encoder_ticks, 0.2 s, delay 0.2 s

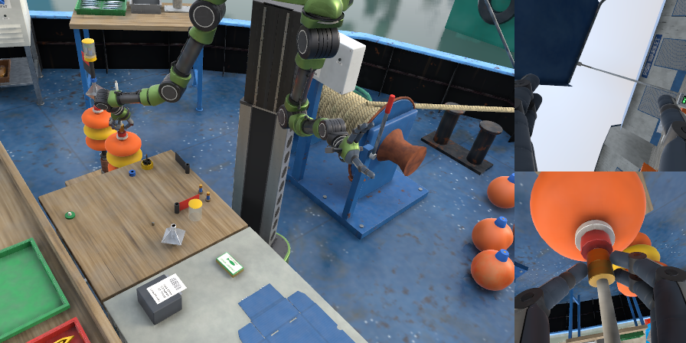R joints 74 17 59 -30 -104 -9, 104 -683 902, -29 -31 -91, 57 -82 10, 25, tips 0 -22 145, 12 19 145, -12 21 146. L joints 44 -20 141 1 -35 -1, 403 522 1431, 59 55 59, 43 40 -81, 126, tips 0 75 145, 12 -74 147, -12 -74 147. Torso joints 838. Base. Camera 1544 608 2178, -73 -28 -63, -43 90 10
2892,2237,2724,1707,868,1946,25,0,-22,145,12,19,145,-12,21,146,2544,1818,3651,2057,1651,2040,126,0,75,145,12,-74,147,-12,-74,147,838,0,0,2048

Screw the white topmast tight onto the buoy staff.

2972,2035,2980,1597,1329,1278,25,0,-23,145,12,21,146,-12,20,146,2542,1817,3652,2054,1651,2043,126,0,75,145,12,-74,147,-12,-74,147,838,0,0,2048
